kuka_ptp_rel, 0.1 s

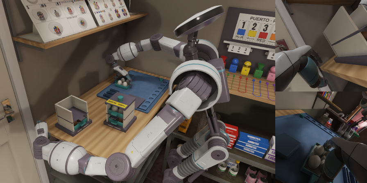R joints 109 50 -114 65 113 -99 -159, 671 -500 31, -1 0 -100, -99 17 1, 119, tips 23 -27 144, 30 140 147, 6 140 149. L joints 58 40 -33 65 125 -40 -79, 886 307 32, 43 -49 -76, -57 51 -64, 60, tips 21 -18 153, 30 -98 155, 6 -98 155. Torso joints 476. Base. Camera 94 1073 931, 23 -83 -51, -95 -29 5

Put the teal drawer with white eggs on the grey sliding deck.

R: PTP_REL {A1 0.48, A2 0.27, A3 0.28, A4 0.49, A5 -0.06, A6 -0.54, A7 0.38}
L: PTP_REL {A1 -0.05, A2 0.04, A3 0.03, A4 0.07, A5 0.03, A6 0.01, A7 -0.01}
L: GRIP(60.2)
